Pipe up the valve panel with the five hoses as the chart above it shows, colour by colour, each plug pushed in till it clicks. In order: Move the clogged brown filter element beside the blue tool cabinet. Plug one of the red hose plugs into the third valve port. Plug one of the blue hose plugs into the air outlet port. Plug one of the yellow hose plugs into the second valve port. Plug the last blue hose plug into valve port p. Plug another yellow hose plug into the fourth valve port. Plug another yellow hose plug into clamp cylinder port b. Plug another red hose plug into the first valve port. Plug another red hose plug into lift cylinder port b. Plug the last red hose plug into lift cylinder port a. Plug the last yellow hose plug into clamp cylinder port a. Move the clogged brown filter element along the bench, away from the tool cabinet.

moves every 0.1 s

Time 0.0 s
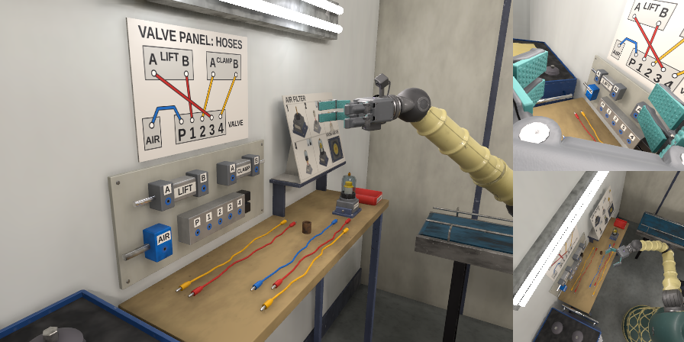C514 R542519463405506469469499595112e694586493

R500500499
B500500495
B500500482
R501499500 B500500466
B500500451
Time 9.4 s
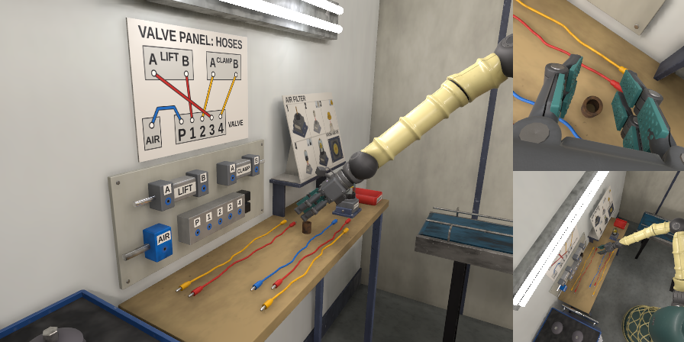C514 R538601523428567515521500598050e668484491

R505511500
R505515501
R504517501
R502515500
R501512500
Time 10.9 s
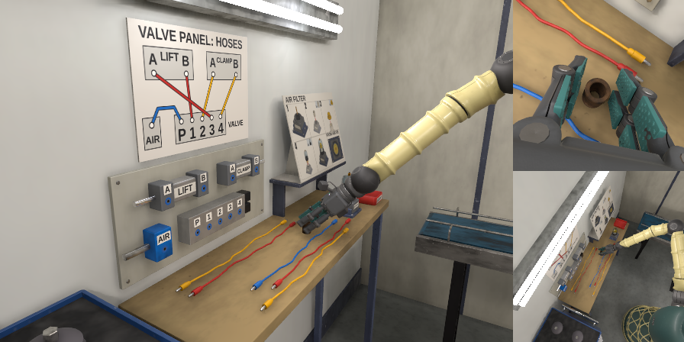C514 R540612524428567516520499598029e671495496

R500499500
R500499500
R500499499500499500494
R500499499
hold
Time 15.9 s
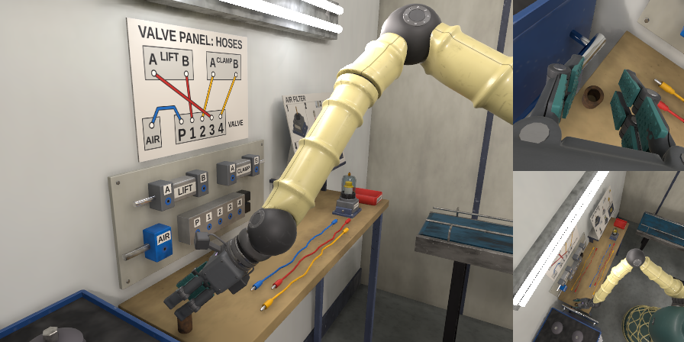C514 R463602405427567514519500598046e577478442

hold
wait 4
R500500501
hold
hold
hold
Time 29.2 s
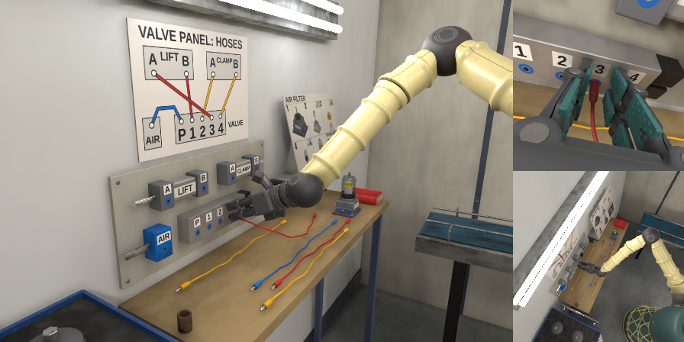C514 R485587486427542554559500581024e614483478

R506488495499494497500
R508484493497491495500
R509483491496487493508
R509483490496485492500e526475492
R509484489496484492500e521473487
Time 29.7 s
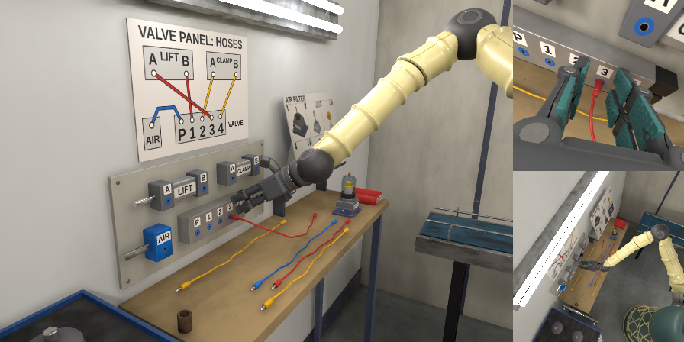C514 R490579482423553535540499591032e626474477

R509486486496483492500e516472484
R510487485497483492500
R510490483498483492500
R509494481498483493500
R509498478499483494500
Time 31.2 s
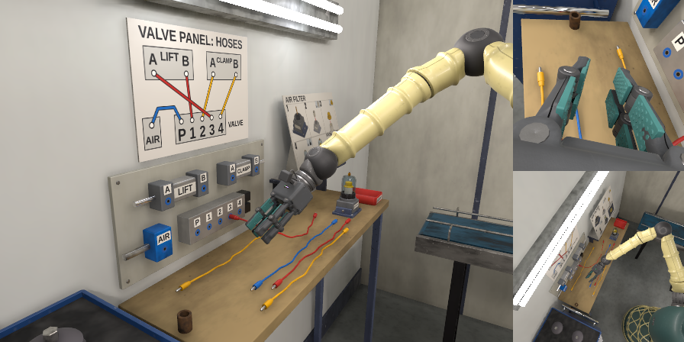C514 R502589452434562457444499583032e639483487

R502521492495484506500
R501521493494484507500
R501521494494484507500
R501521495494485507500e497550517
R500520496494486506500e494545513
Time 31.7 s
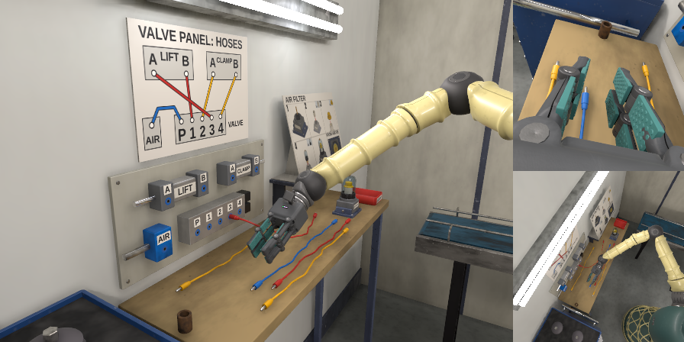C514 R503600448445549432422499563032e638509499

R500517498495489504500
R499513498496493503500
R499507498
R500502499
hold
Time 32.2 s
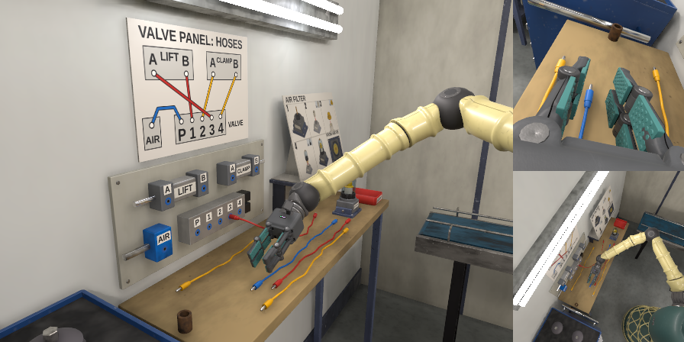C514 R503605448449543425417500556032e636519501

hold
R499506497500499500490
R498512495499498501500
R498516495
R499517497
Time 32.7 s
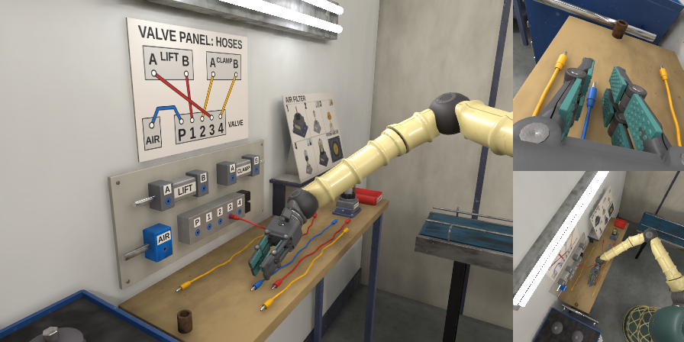C514 R502611446451542424416499554022e633522501

R500514499
R501509499
R500504499
hold
hold
R500500499500500500478
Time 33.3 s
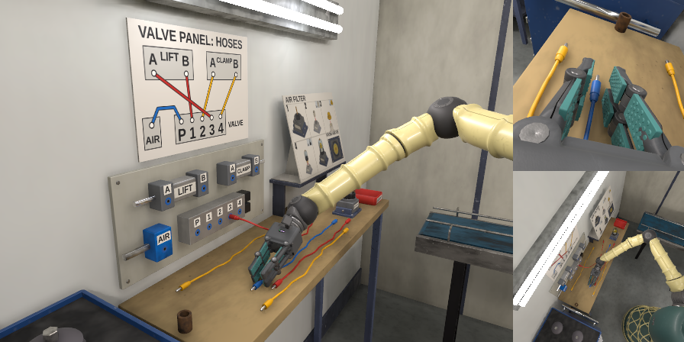C514 R502614446450542424416499554022e632525501

hold
hold
hold
R500499500
hold
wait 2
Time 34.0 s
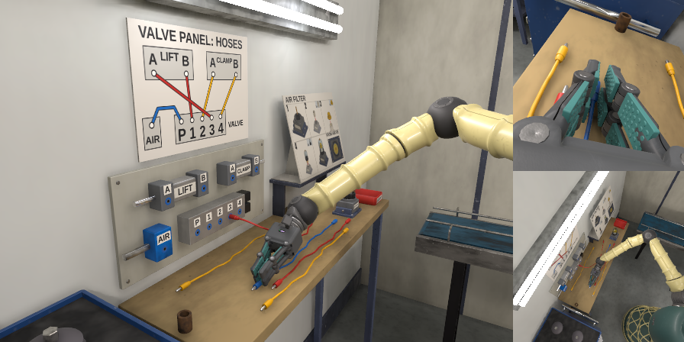C514 R502614446450542424416499554010e632525501

R495495495
R488489490
R479482482
R473475476
R470471473501501500500
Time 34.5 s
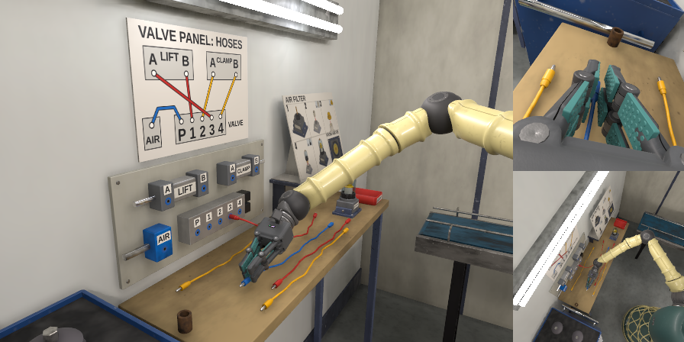C514 R494607439451542424416499554010e625521498

R469470473502503499500e477481487
R472471474504508497500e481472485
R476474477506513495500e485461482
R479477480507516495500e484454477
R482480481506516494500
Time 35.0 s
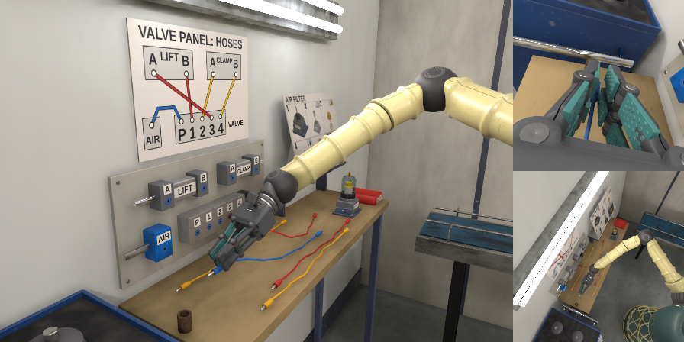C514 R479592426441551437427499568010e615503489

R483482484506516493500
R483482485505517493500
R484481486504517494500
R483479486504517494500
R483479486503518494500
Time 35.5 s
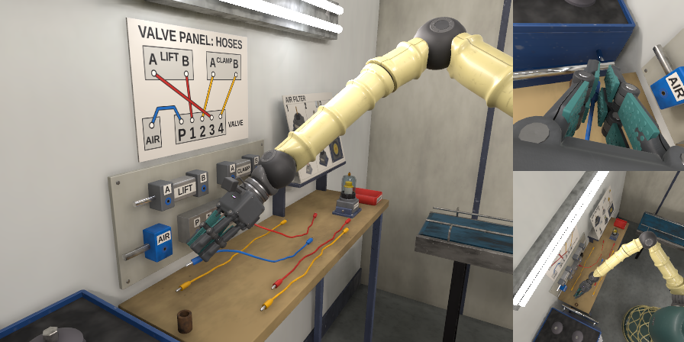C514 R470582418432563462451500587010e604476467

R482479486503518495500
R482478487502518497500
R482477488501518498500
R483476490500518499500
R482477492500518501500
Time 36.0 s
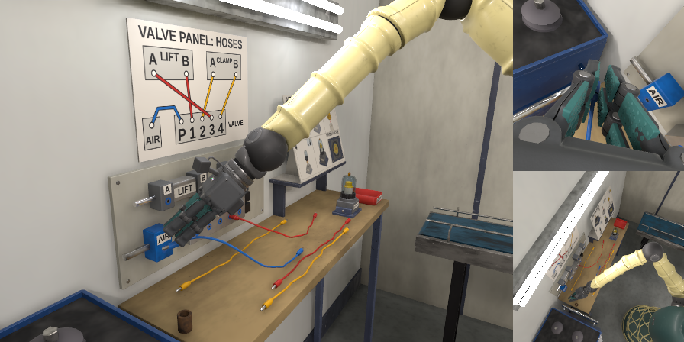C514 R460570412427567487483500598010e595455435

R483484501500519503500
R486494510500518504500e489495475
R492506518500518505500
R498516521501517506500
R502522520502517507500
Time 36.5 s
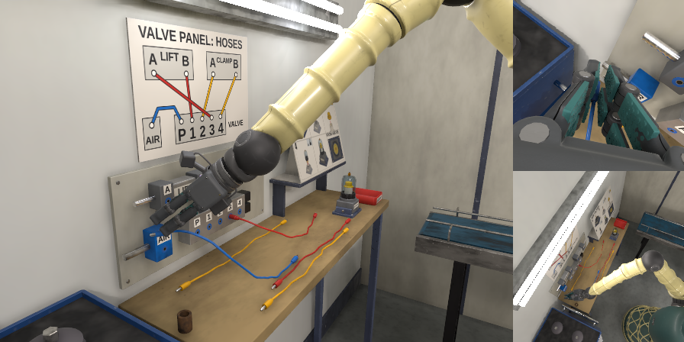C514 R454568418422561513517500599010e589454426

R504522518502516508500
R505522515503516509500
R505522514503516509500
R505524514504516508500
R505524514504514507500
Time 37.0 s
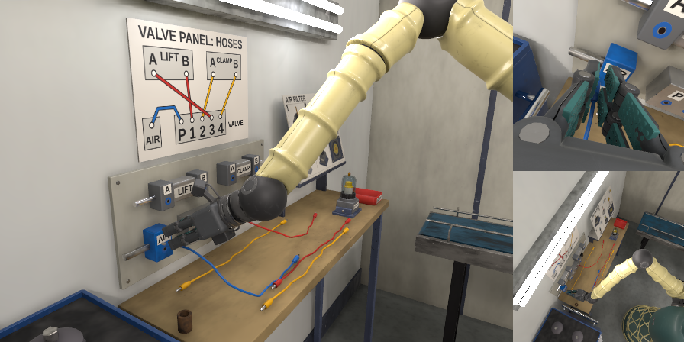C514 R456581427421547540545500589010e580467434

R504521512503510506500
R502516510502506504500
R501509505
R501503500501501500500
R500499498
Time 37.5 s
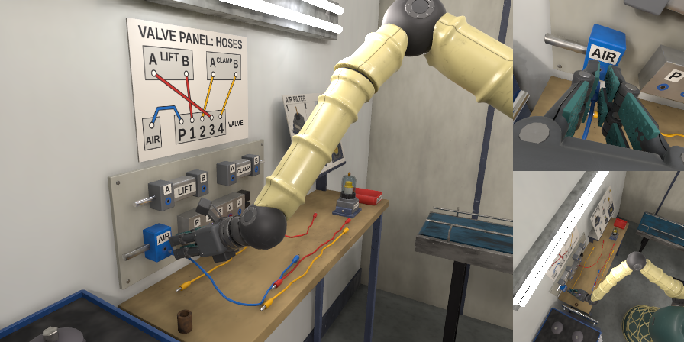C514 R457588431423541549554500584010e575474435

hold
hold
hold
R501500500
R501501501
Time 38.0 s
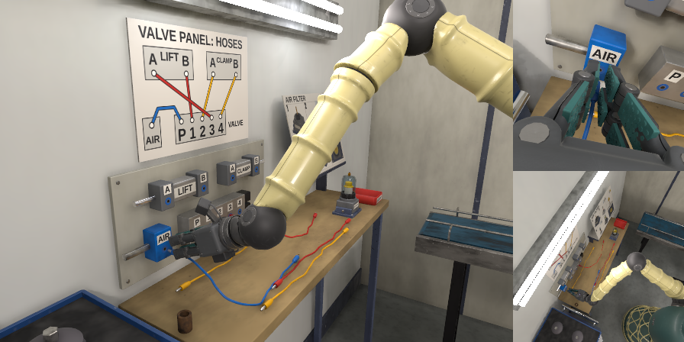C514 R457587431423541550554500584010e575474434

hold
R500500500
hold
R501499500
R499499501
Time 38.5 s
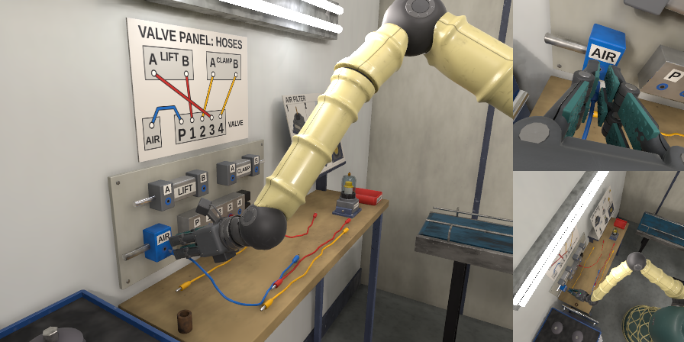C514 R457588431423541550554500584010e575474435

R497500502500501500500e498499496
R496500502
R495499502500501500500
R496499503
R496500503
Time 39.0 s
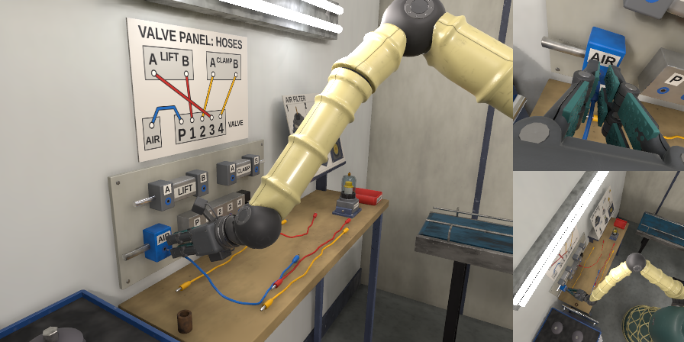C514 R455588432424541551556500583010e574474434

R496500503500501500500
R495499502
R495499502
R495499503
R495499503
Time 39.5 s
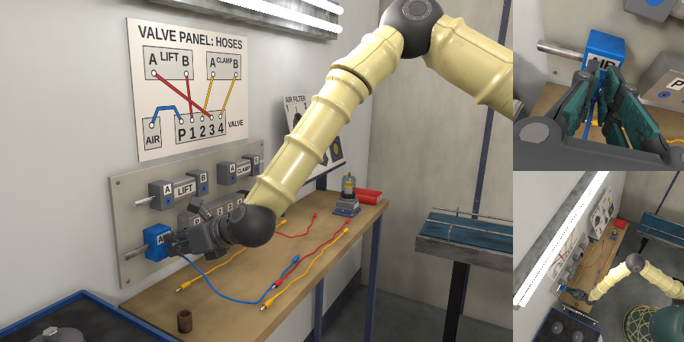C514 R453588434425541551556500583010e573475433

R494499504
R494499504
R493499504
R492500505
R491500505
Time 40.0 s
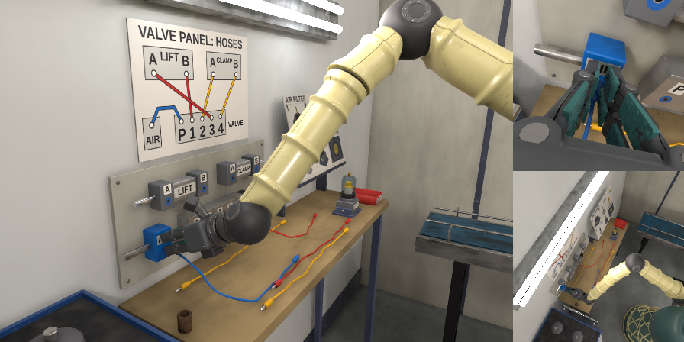C514 R451588435425542551556500583010e572476434

R493499504
hold
hold
R495500503
R497500501
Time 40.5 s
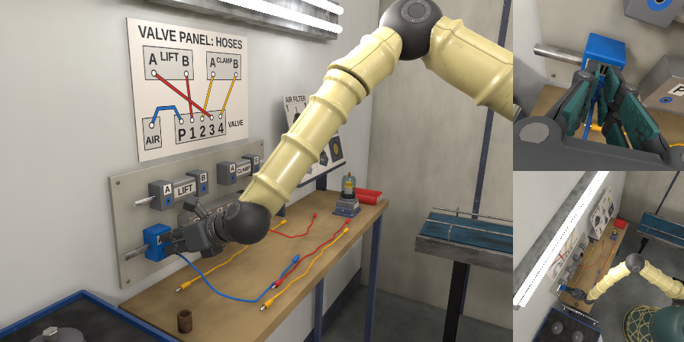C514 R451588435425542551556500583010e573476434

R499500500e500499499
R501499499
R501499498
R502499499
hold
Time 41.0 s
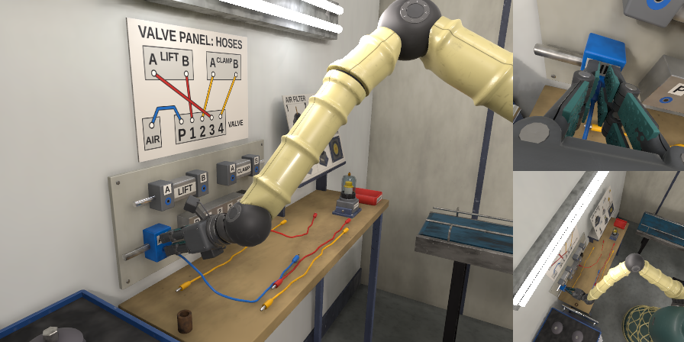C514 R451588435425541551556500583010e572476433

hold
R501499500500500500515
R500499500500500500514
hold
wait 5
R500500499
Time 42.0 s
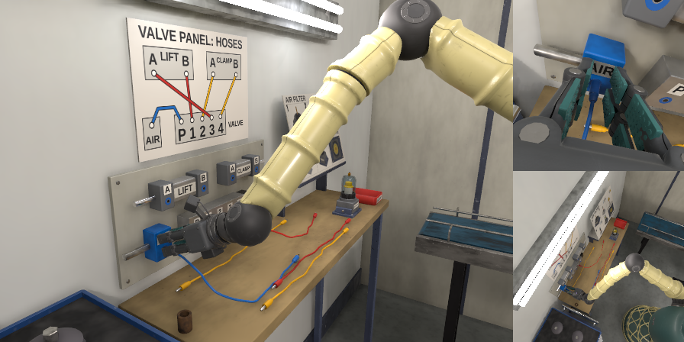C514 R451587435424541551556500583024e573476434

R499500498
hold
hold
hold
R504493498499498498500
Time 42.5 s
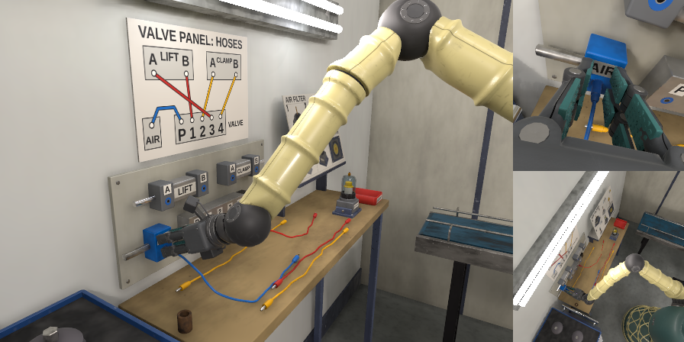C514 R451588434424541551556500583024e572476433

R507487496498495497500
R509481495496492494500
R510480494495489491508e526474504
R511478494495487490500e529471502
R512479494495485490500e529471499
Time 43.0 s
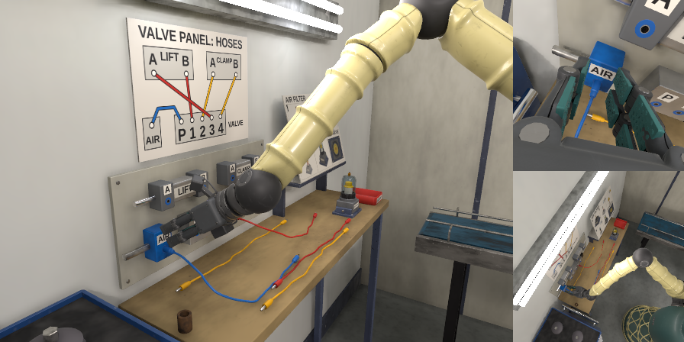C514 R456578432423554536542499591032e584464436

R514479496496484490500
R516481499497484491500
R518490506498484492500
R517503512498483493500
R509517516499482496500
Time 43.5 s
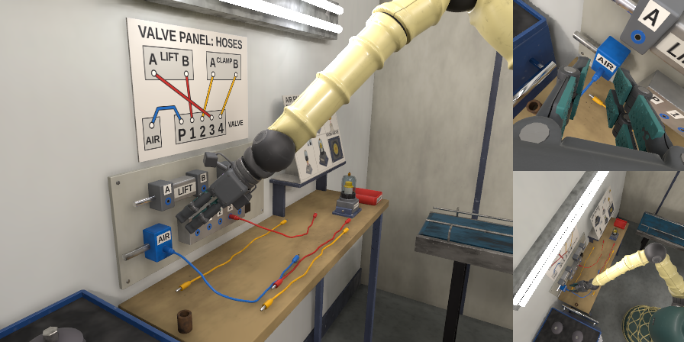C514 R465572434426567510513499599032e597454437

R501526517500482499500
R496530514500482502500
R495529512499482505500
R495527512499483507500
R495526512498484509500
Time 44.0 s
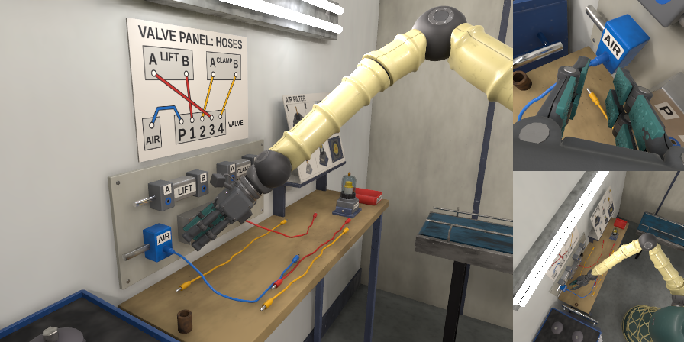C514 R464587440424563485480499598032e602478468

R494526510497484510500
R494525510497485511500
R494523509496486511500
R494521508495488510500
R495518507496491508500
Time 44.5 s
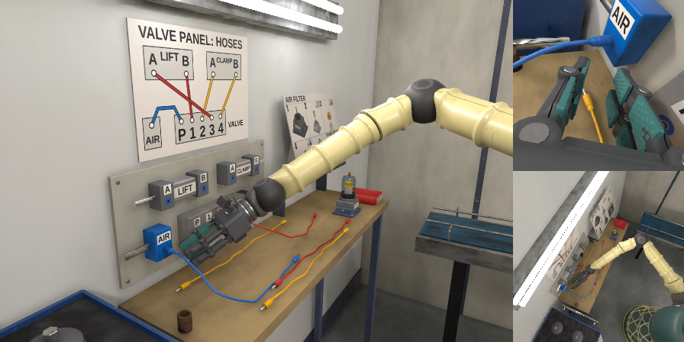C514 R461599444422550462456500590032e610517491

R496514505498494506500
R497507501
hold
R499499498499500501500
hold
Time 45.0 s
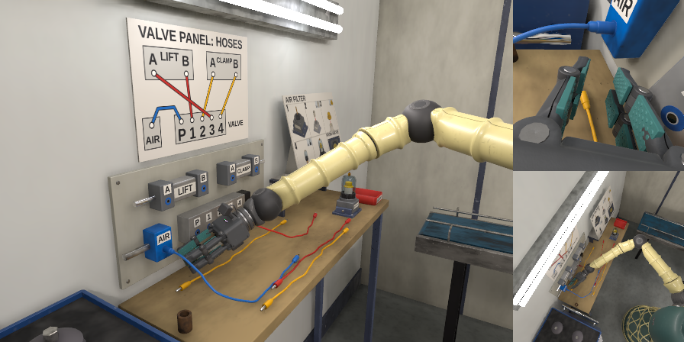C514 R459604445422543454449499586032e611528494

hold
R499507498500499500496
R498514496
R497518496500499501500
R497518497500499501500
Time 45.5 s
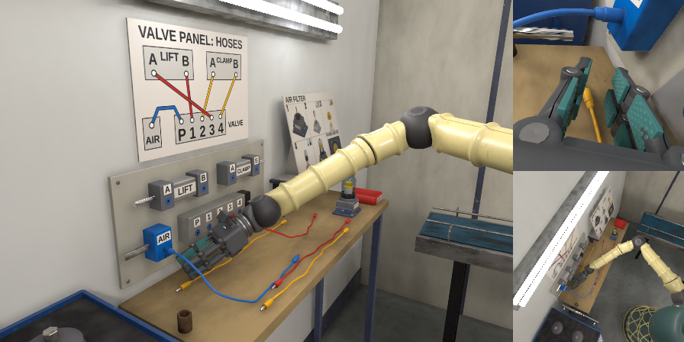C514 R458608444423543453448500585028e610533494

R499516498
R500510499
R500504499
hold
R500500500
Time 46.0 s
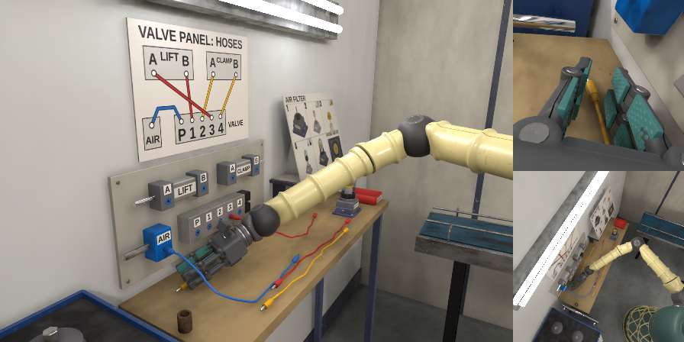C514 R458614444423542452447499585028e609537494

R500500500500500500472
hold
hold
hold
hold
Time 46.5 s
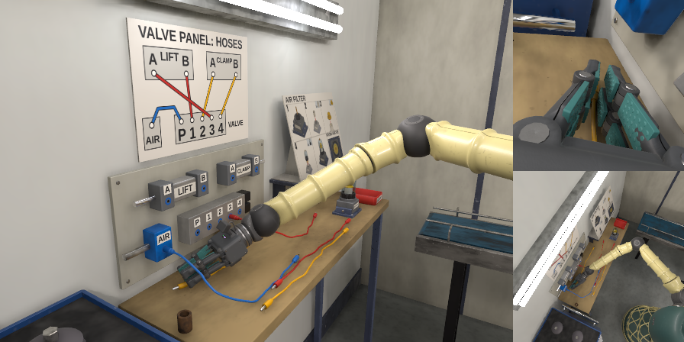C514 R458614444423542452447499585010e609537494

R501500500
hold
R500499500
R499499499
R500500500
R500500500
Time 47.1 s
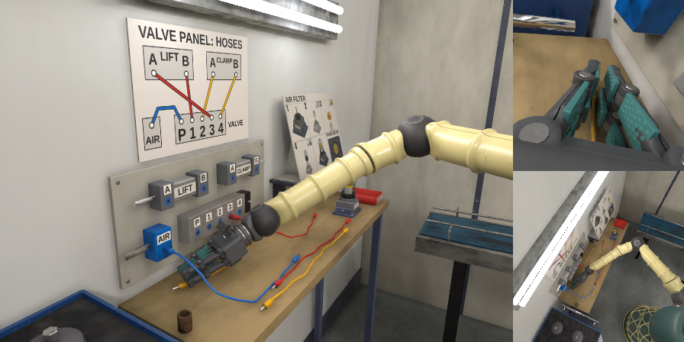C514 R458614444423542452447499585010e609537494

R501499499
R504495497501502498500
R507490495502505496500
R509485491503508494500
R511484492504511491500
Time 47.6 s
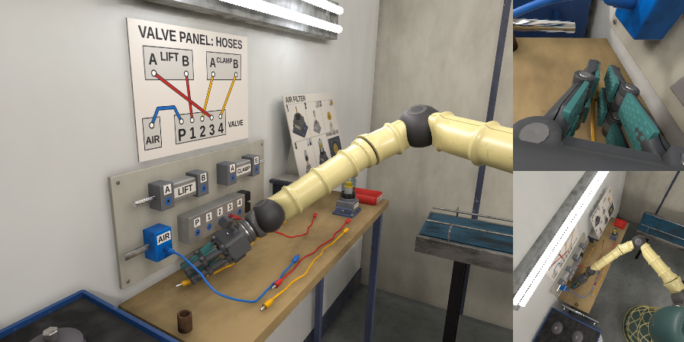C514 R461611442422547459454500589010e610528493

R513483495504513489500
R515482498504514489500
R516482502504515489500
R516482506503516490500
R516482510502517491500e492438462
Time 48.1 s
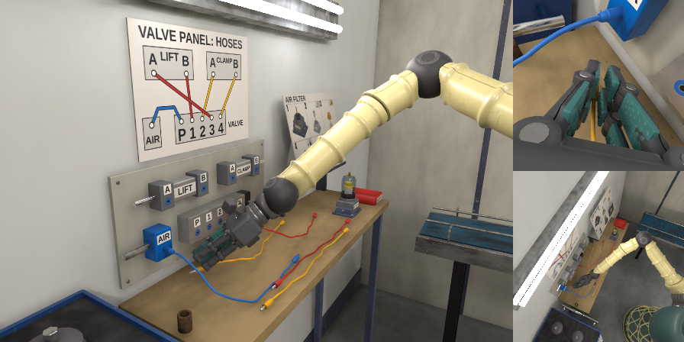C514 R468602443423561481476500597010e607494480

R518482513501518493500e496445464
R519483516500518496500
R518483517500518499500
R517484520501518502500
R516486521501518504500
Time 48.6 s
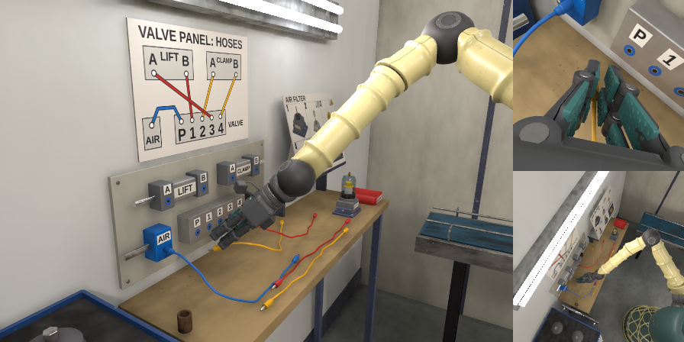C514 R479591453425566510513500599010e611476472

R515488521502517506500
R514490522503516508500
R512492523503516510500
R509494522504515511500
R506497523505514510500
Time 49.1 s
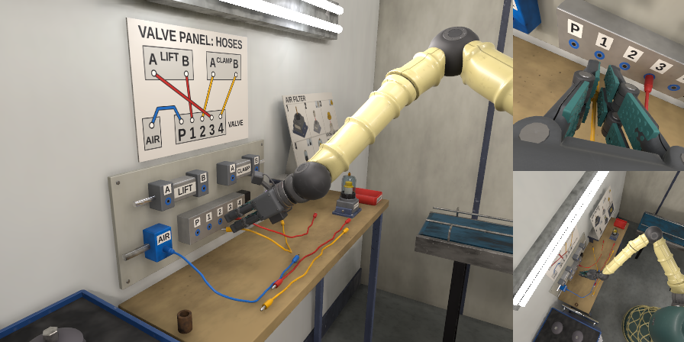C514 R486586465423553535542500591010e620484482

R502501521505513509500
R496503517504509507500
R493506512503506505500
R494504506
hold
